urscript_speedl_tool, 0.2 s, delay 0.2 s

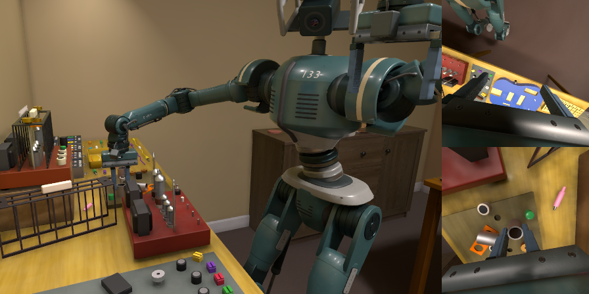R -329 397 993, 0 100 0, -93 0 -38, 29. L 273 28 519, 0 100 0, 56 0 -83, 110. Base. Camera 437, 1 25 97, 100 -2 0

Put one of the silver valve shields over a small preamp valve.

speedl(in_tool([0.017, -0.007, -0.113, 0.00, 0.00, 0.00]), a=5) # right
rq_move(254) # right
speedl(in_tool([0.000, 0.000, 0.000, 0.00, 0.00, 0.00]), a=5) # left
rq_move(0) # left
set_base([0.000, 0.000, 0.00])
